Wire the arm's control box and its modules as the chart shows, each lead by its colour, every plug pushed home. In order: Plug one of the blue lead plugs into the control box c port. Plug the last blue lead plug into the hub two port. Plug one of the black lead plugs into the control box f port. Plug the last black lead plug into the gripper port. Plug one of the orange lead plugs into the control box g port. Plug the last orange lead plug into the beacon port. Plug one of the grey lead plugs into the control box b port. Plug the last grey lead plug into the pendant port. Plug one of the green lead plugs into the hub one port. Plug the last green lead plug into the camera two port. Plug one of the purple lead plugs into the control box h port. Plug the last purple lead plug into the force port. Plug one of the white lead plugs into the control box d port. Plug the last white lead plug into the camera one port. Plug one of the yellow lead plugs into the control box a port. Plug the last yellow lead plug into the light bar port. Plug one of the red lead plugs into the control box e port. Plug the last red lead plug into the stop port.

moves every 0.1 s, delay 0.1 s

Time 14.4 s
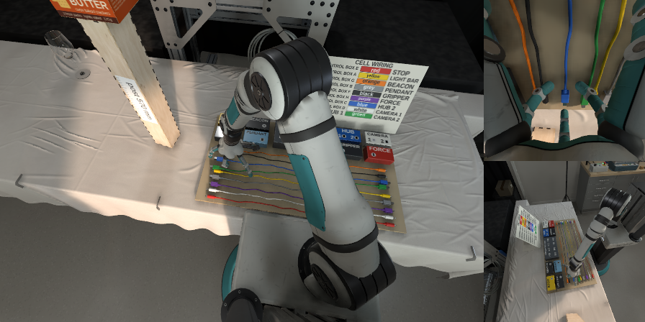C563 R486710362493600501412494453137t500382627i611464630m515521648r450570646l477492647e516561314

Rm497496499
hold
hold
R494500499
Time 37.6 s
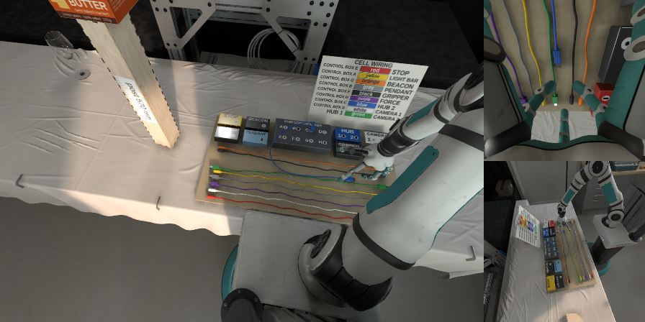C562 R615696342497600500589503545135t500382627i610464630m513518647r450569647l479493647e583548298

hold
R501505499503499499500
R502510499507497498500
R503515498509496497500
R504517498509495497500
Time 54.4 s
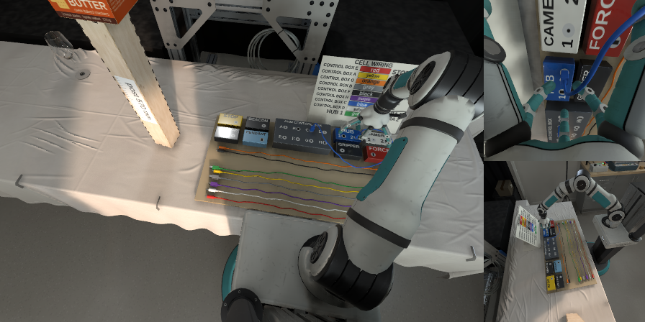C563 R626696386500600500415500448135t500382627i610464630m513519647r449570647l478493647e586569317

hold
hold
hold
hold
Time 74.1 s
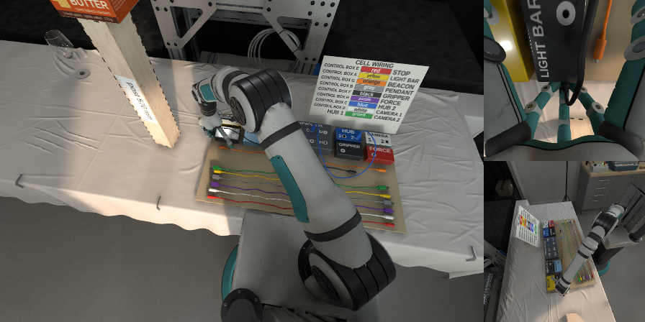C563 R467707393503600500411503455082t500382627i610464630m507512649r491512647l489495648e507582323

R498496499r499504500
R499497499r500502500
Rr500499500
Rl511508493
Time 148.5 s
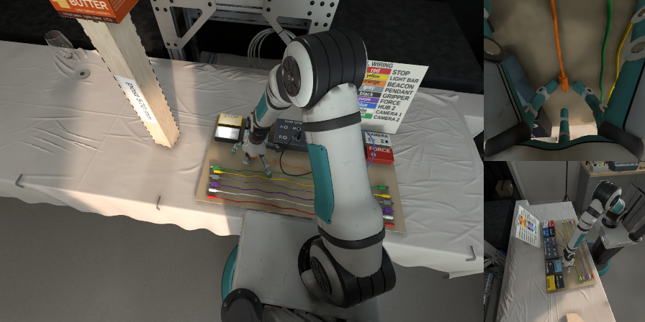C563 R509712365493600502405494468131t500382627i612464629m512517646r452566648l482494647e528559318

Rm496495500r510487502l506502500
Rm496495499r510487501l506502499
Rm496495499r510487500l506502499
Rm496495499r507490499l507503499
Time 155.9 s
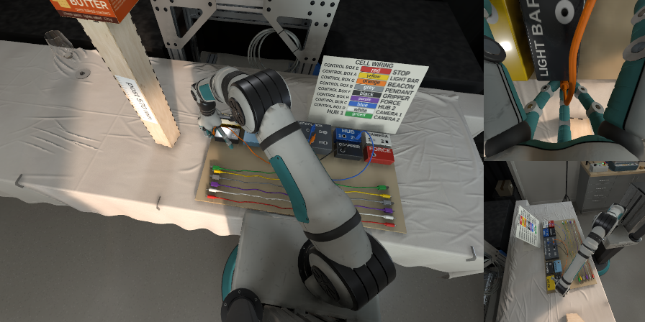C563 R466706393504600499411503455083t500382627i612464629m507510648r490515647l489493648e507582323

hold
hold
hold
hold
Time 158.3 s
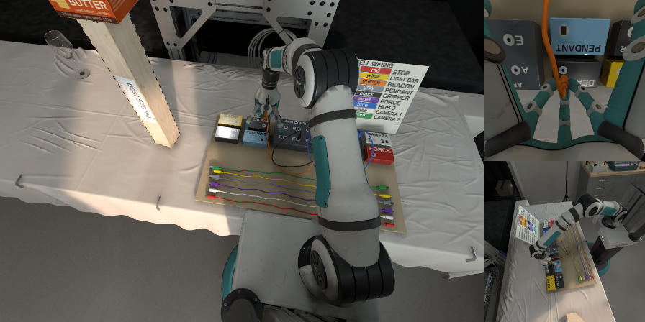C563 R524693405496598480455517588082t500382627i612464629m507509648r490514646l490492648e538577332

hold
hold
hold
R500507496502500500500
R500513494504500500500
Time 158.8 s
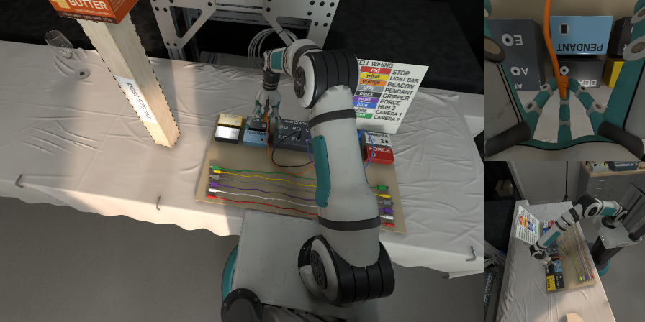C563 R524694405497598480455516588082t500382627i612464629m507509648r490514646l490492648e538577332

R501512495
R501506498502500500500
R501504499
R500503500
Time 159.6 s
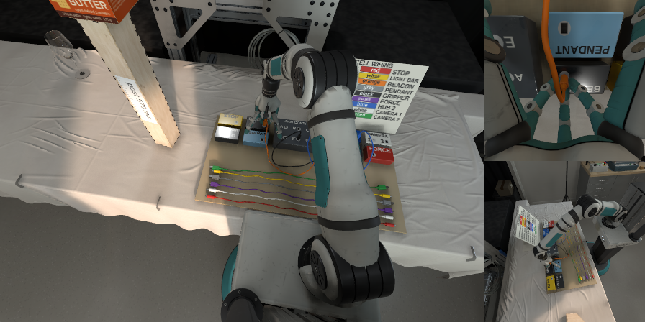C563 R524700404497599484455513588082t500382627i612464629m508508648r490514646l490492648e538577332

hold
hold
hold
R500501498
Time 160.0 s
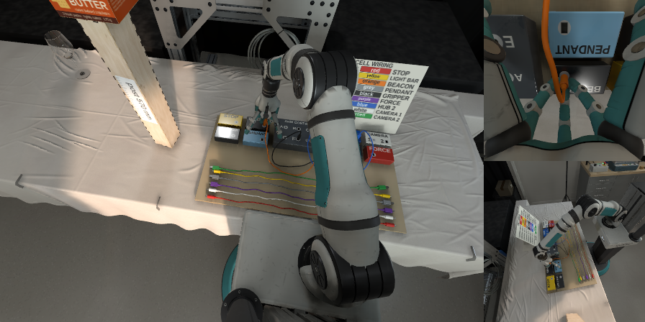C563 R524700404497599484455513588082t500382627i612464629m508508648r490514646l490492648e538578332

hold
R501502498
R501504499
R501506499
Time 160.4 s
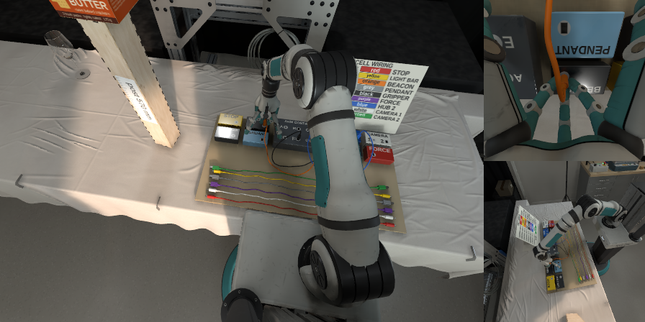C563 R524700404497599484455513588082t500382627i612464629m508508647r490514646l491491648e537578332

R501507498
R501507497
R500508497
R500508498
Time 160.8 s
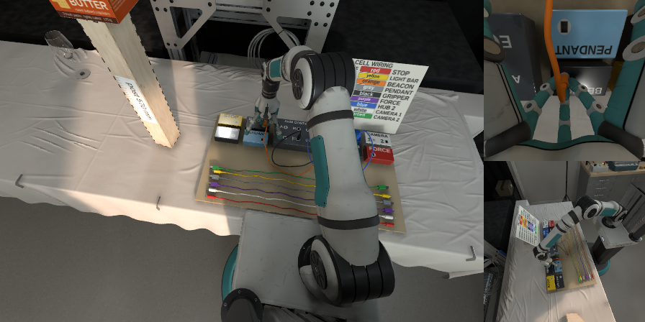C563 R524702404497599484455513588082t500382627i612464629m508507647r490514646l491490647e537579333

R501507498
hold
hold
R501502497r500499500
R501499497r500498501
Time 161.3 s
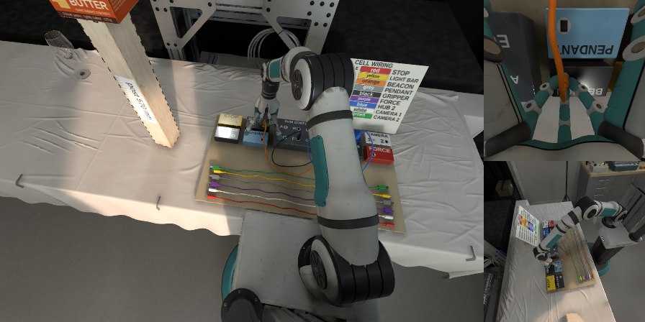C563 R524703404497599484455512588081t500382627i612464629m509507647r491514646l492490647e537580333

hold
Rr500499500
R501500498l510509494
hold
Rm503504500r496506500l494498500
Rm504505501l494498501
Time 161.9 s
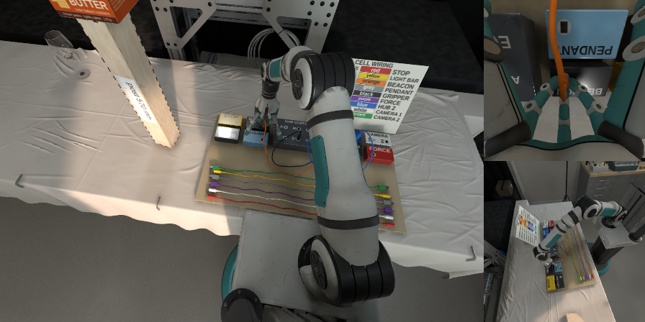C563 R524702404497599484455513588081t500382627i612464629m508508647r491512647l491491648e537579333

Rm504505501r493510504l494498501
Rm504505500r491512505l494498500
Rm504505500r491512505l496499500
Rm502503500r491512505l498499500
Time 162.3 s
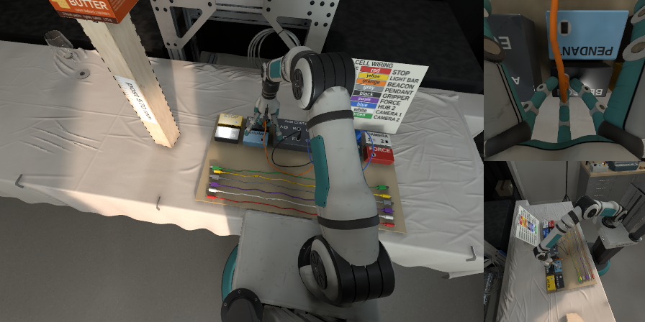C563 R524702404497599484455513588089t500382627i612464629m512513648r487517647l485489648e537579333

Rr491513504
hold
hold
Rr491513504
hold
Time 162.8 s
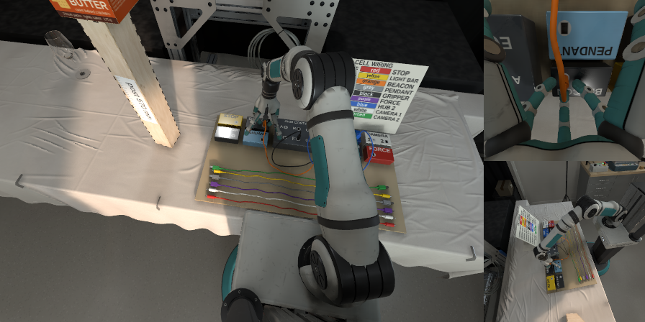C563 R524702404497599484455513588094t500382627i612464629m514516648r485521648l483488648e537579333

hold
R501488501501500500500r491513504
R501473502503500500500
R502456502508501499500r491513503l499501500
R505446499512502497500m499501500r490513502l498503500
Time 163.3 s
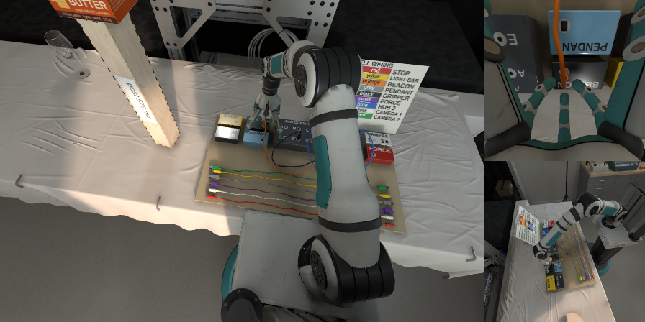C563 R524692404497599490455508589105t500382627i612464629m514516648r475534652l483488648e538570328

R514444490510505497500m499502499r490513501l497504499
R525452480505510498500r490513500
R538469470501514500500r491512499l498502499
R546484463500517500500r492511498
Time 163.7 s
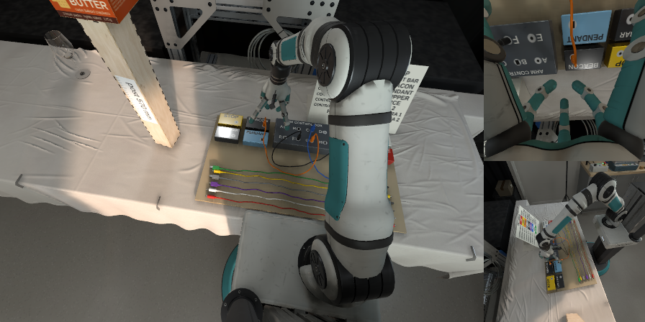C563 R532674400500600500465500594117t500382627i612464629m513517647r465549653l480492647e541556317

R550494460499519500500r493510498
R550498459499520500500r493509497
R550500459499520500500r494509497
R550499459499519500500r494508497
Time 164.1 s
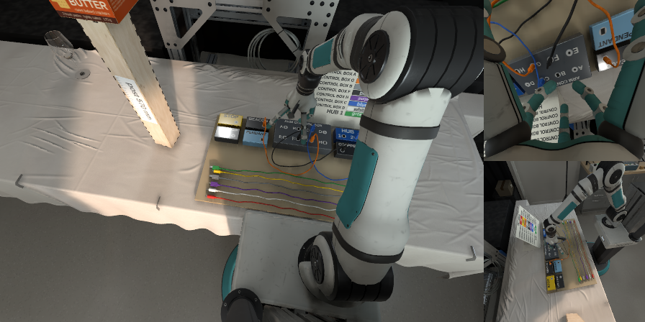C563 R555672381499600500496500600128t500382627i612464629m513518647r455562650l479493647e551543303

R550499459499519500500r495508496
R550499460499519500500r496505497
R550499460499519500500
R550499460499519500500
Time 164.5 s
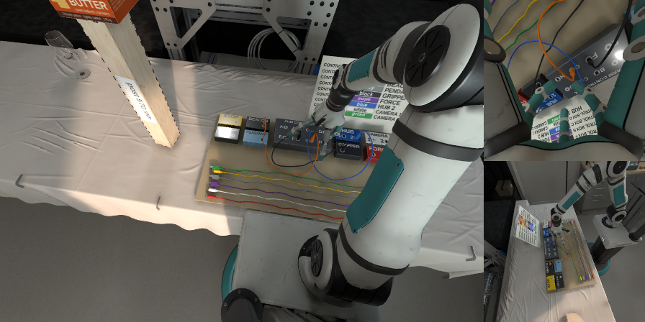C563 R573671366498600499521501598134t500382627i612464629m513518647r450569647l479493647e557539295

R550499459499519500500
R550499459499519499500
R550500460500519499500
R550500460500519500500
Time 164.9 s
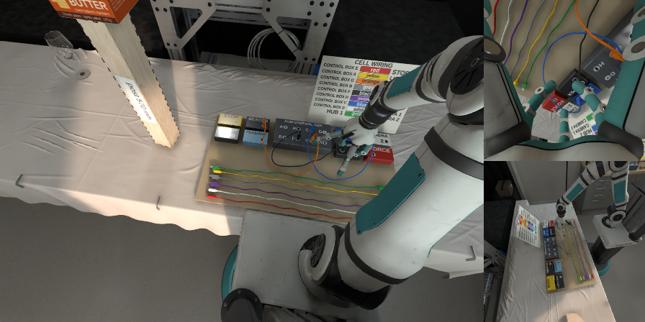C562 R594671349498600499547502588135t500382627i612464629m513518647r449569647l479493647e563536287

R550499460499520500500
R550499460499519500500
R550502460499519500500
R549507461499519500500
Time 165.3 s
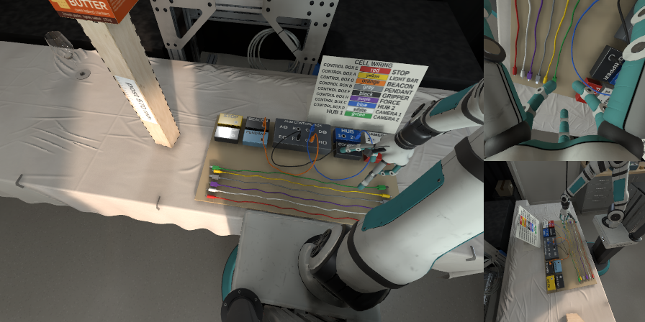C562 R618672330496600500573503568135t500382627i612464629m513518647r449569647l479493647e572535279

R545519465499517499500
R540533469500515499500
R531544476500511499500
R523546482499508499500
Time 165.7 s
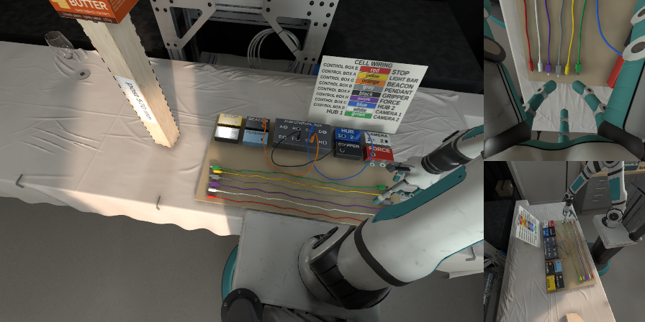C562 R633682318496600501586503552135t500382627i612464629m513518647r449569647l479493647e581539279

R514537489499505499500
R508524494500503499500
R503511497
hold
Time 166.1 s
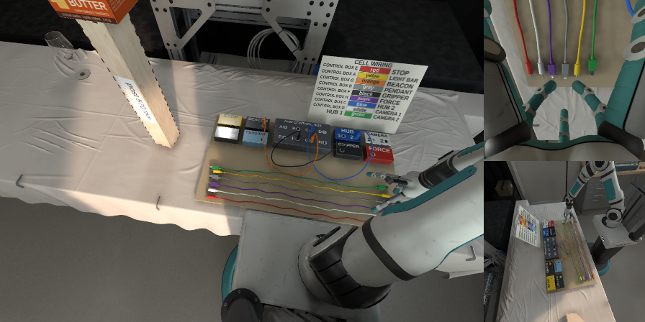C562 R638696314496600501589503546135t500382627i612464629m513518647r449569647l479493647e593547283

R500499499500500500500
hold
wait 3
R499499500
R498499501
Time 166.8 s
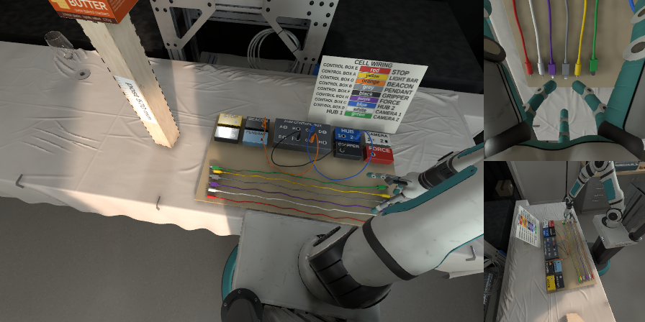C562 R639696314497600501589503546135t500382627i612464629m513518647r449569647l479493647e594548284

hold
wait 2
Rm498497500l503502500
hold
hold
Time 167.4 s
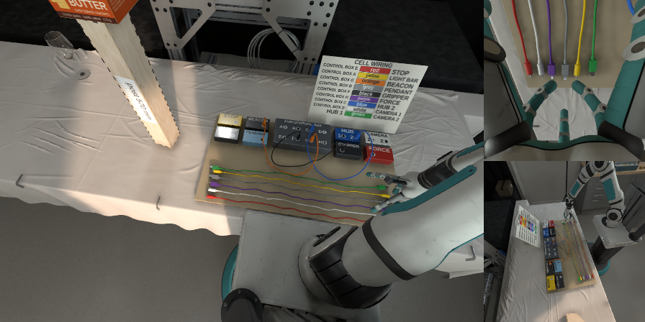C562 R638696314497600501589503546134t500382627i612464629m512517647r449569647l480493647e594548284

hold
hold
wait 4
R490510501500501496500
R480521503499501493500
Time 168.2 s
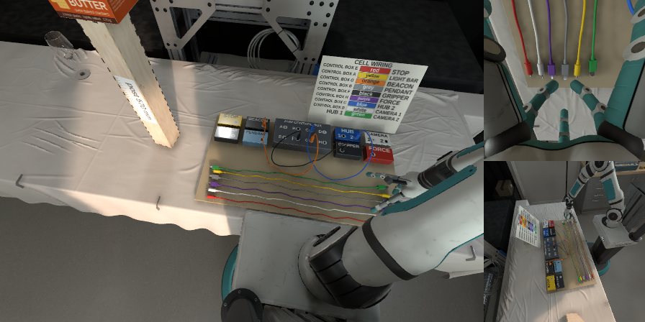C562 R638696314497600501589502545132t500382627i612464629m511515647r449569647l482494647e594548284

R479529503499501493500
R485531502499501494500
R491526501
R496516500
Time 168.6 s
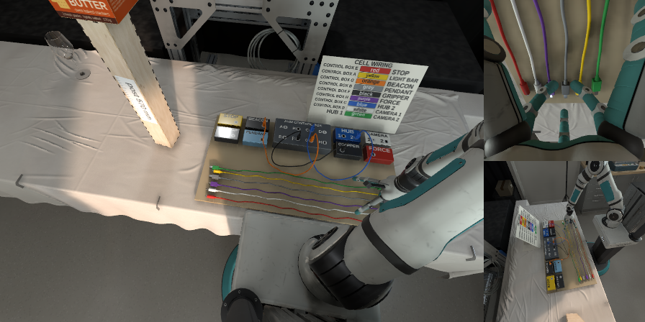C562 R631709315506600499590495544132t500382627i612464629m511515647r449569647l482495647e595552290

R499507499
hold
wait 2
Rm504506500l494498500
hold
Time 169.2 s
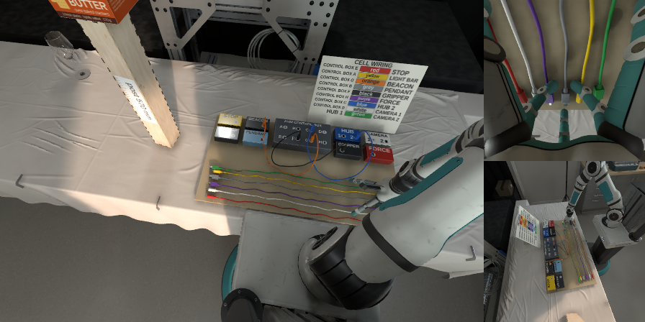C562 R631712315507600499590495544132t500382627i612464629m511515647r449569647l482495647e597555293

Rl494498500
Rm504506499l494498499
Rm504506500l493498500
Rm505507500l492497500
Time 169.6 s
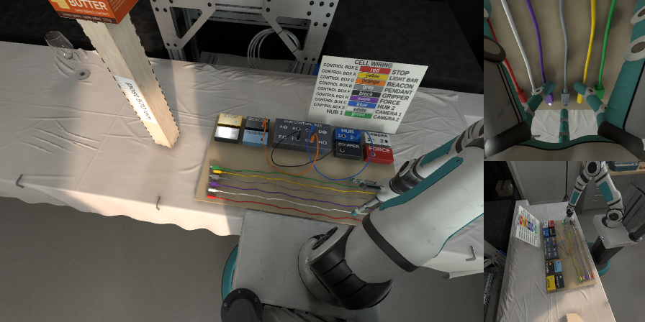C562 R631712315507600499590495544137t500382627i612464629m515521646r449569647l476492646e597555293

Rl493498501
hold
Rl498499500
hold
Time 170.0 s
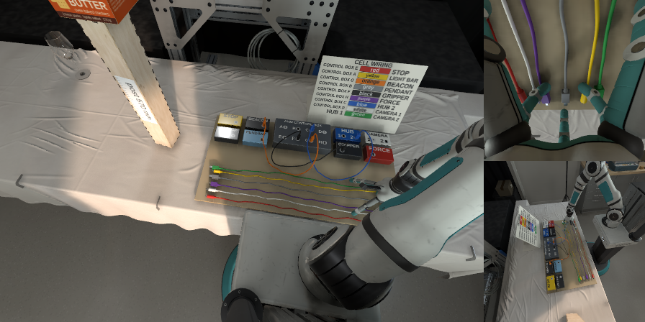C562 R631712315507600499590495544142t500382627i612464629m520527646r449569647l468490647e597555293

hold
hold
R500496499
R500493499
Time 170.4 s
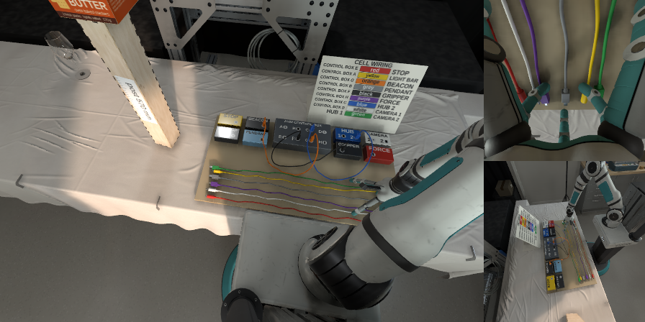C562 R630712315507600499590495544143t500382627i612464629m520527646r449569647l468489646e597554292

hold
hold
R500499500
hold
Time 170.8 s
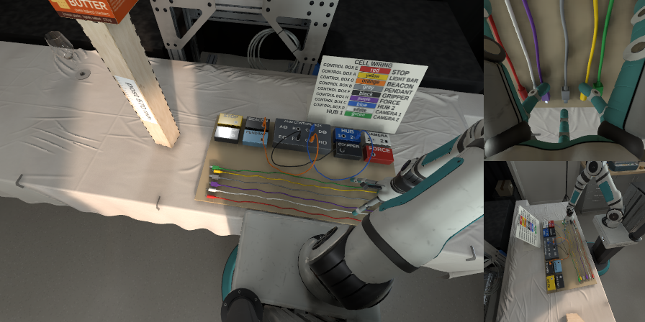C562 R631710315507600499590495544143t500382627i612464629m520527646r449569647l468489646e596553292

hold
hold
Rm496495501l506502501
hold
Rm496495501l506502501
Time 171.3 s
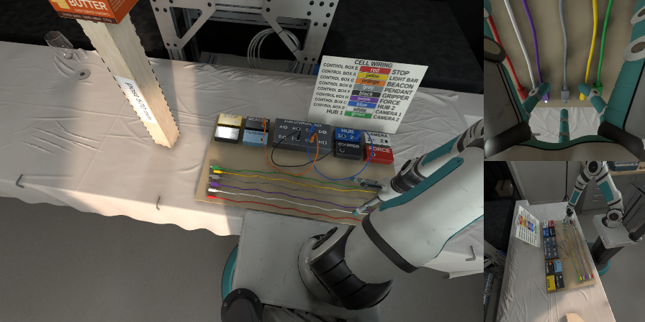C562 R631710315507600499590495544140t500382627i612464629m518525647r449569647l471490647e596553292

Rm496494500l507503500
Rm495493499l508503499
hold
hold
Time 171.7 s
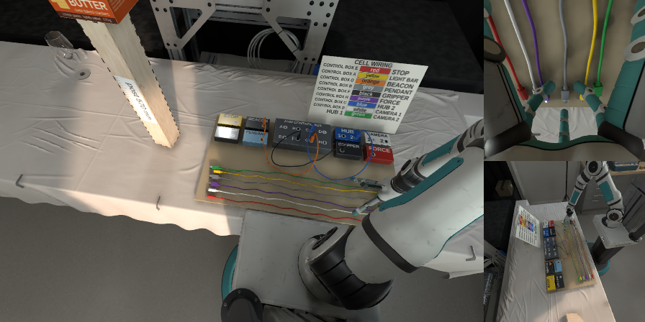C562 R631710315507600499590495544134t500382627i612464629m513518647r449569647l479493647e596553292

hold
hold
R505500498
R511501497
R515502497
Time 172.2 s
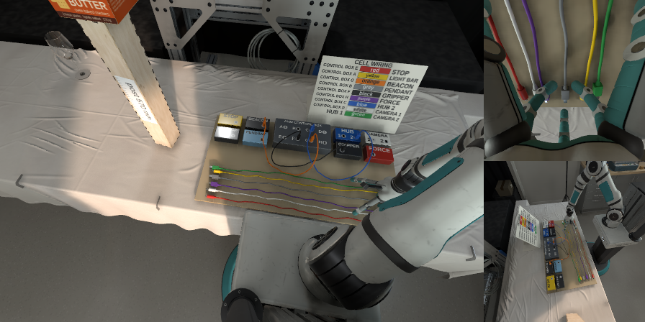C562 R632710315507600499590495544133t500382627i612464629m512516646r449569647l480494647e598554292

R516503497
R514503498
R510502498
hold
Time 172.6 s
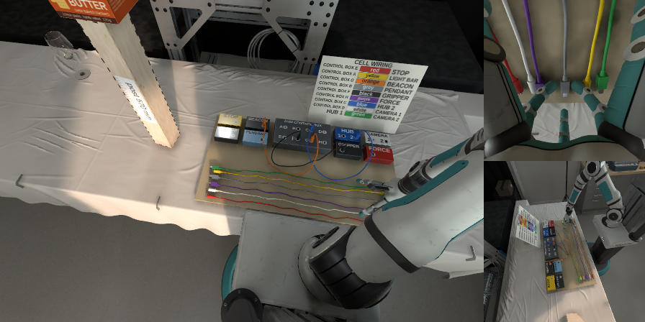C562 R638712314506600499590495544133t500382627i612464629m512516646r449569647l481494647e601556291

hold
R499499499
hold
Rm496495500r503496500l506502500
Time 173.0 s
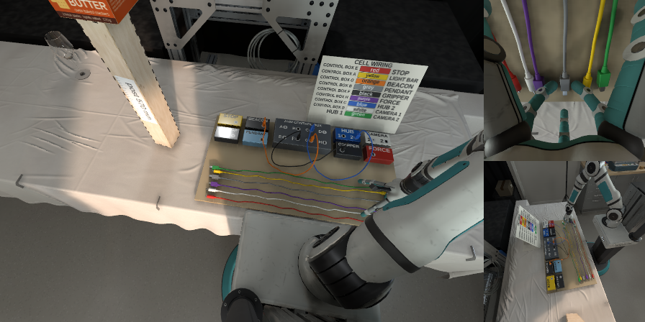C562 R639712314507600499590495544133t500382627i612464629m512516646r449569647l481494646e601556291

Rm492489494r507490503l513504494
Rm492489493r507490503l513504493
Rm492489492r507491502l513504492
Rm491490492l512506492
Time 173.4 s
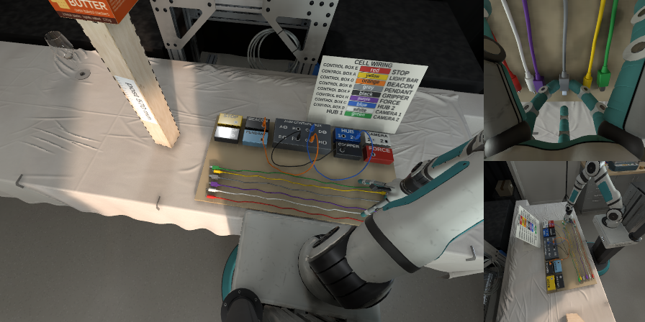C562 R639712314507600499590495544121t500382627i612464629m510510644r457559649l487494645e601556291

Rm490491492r503496500
Rr503496499
hold
Rr503497499
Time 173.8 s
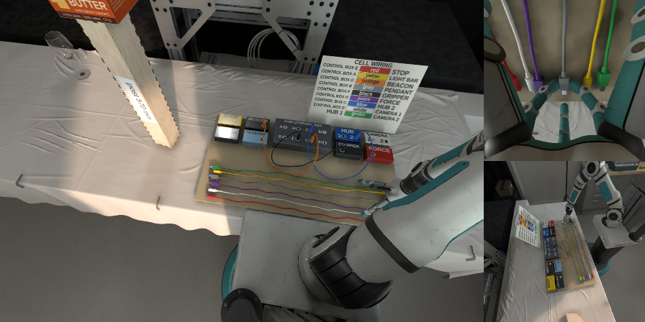C562 R639712314507600499590495544116t500382627i612464629m510509644r461554649l488494644e601556291

Rr503496499
hold
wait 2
R500486499
R502472498
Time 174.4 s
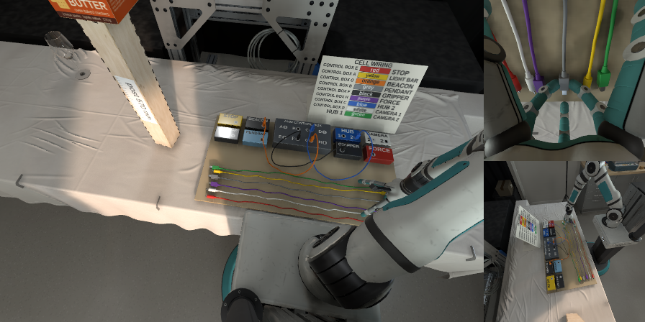C562 R639712314506600499590495544113t500382627i612464629m510509644r464550648l488494644e601556291

R513459493
R525454487
R536454487
R539460493
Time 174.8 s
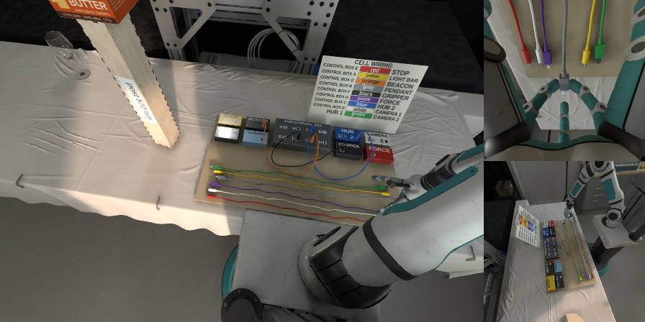C562 R649692310507600499590494544113t500382627i612464629m510509644r464550648l488494644e594546281

R532471517500500502500
R522482542500500503500
R513491557500500503500
R507495560501500503500
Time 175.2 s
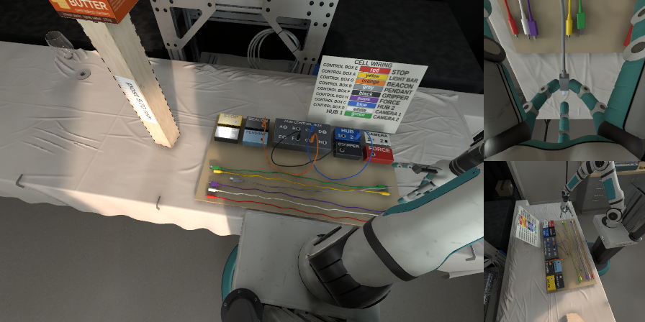C562 R659683321504600499590497544113t500382627i612464629m510509644r464550648l488494644e595548282

R505496560501500503500
R505497559501499503500
R505505558501499503500
R503516553501500503500
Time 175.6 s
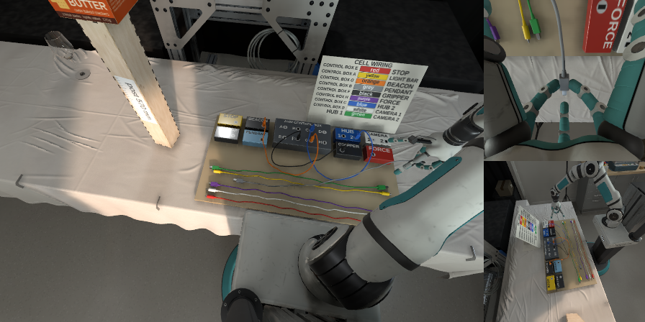C562 R661683347499600500589501545113t500382627i612464629m510509644r464550648l488494644e599557294

R501532536
R500542519
R499537507
R498524502
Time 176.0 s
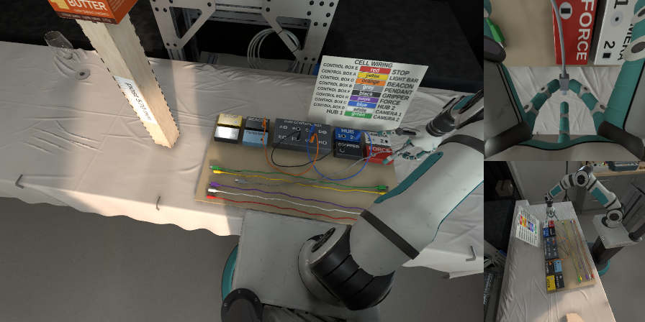C563 R662699361496600499589504545113t500382627i612464629m510509644r464550648l488494644e604574306

R499510500
hold
hold
hold
hold
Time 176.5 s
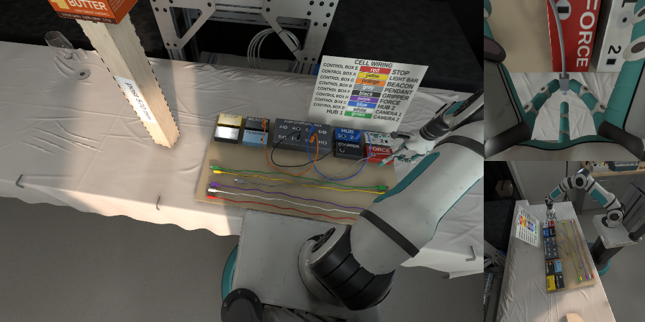C563 R662701361497600500589503545113t500382627i612464629m510509644r464550648l488494644e605575307

R499502499501500500500
R499506499
R499508499
R500507499
R500506499
